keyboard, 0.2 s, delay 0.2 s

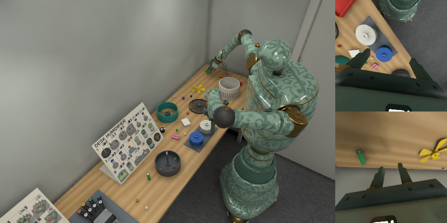R 277 1175 1694, -51 85 13, -22 2 -98, 38. L 197 1039 967, 0 100 0, 4 0 -100, 110. Base. Camera 1251, -4 69 72, 100 6 0

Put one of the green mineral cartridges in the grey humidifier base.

R> d8 f9 w24 i1 e6 j2
